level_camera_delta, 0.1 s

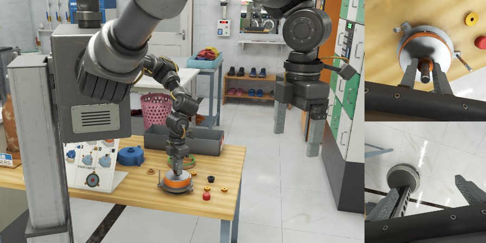R 223 259 649, 0 100 0, 26 0 -96, 110. L -16 678 1332, 0 100 0, 52 0 -86, 29. Base. Camera 765, 0 33 94, 100 -1 0

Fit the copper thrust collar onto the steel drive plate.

R500500500 L500503500500500500471 B500500500
